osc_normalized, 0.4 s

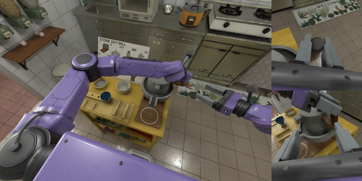R 474 -187 311, 51 80 -31, 84 -54 0, 70. L 590 -116 283, 65 -46 -60, -57 -82 0, 24. Base. Head 18 56. Camera 114 23 728, 53 17 -83, 31 -95 0

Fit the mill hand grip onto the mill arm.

[0.000, 0.000, 0.000, 0.000, 0.000, 0.000, -0.49, -0.006, -0.007, -0.013, 0.003, 0.006, -0.450, 0.99, 0.000, 0.000, 0.000, 0.000, 0.000]
